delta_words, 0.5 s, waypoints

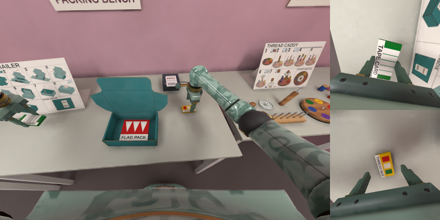R 152 510 431, 1 100 1, -8 -1 100, 85. L -667 463 290, 0 100 -1, 6 1 100, 54. Base. Head 0 53. Camera 1374, 0 80 60, 100 0 0

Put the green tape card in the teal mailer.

R right 0 L right 182 up 1 near 47 cw 31 close 6 B500500500
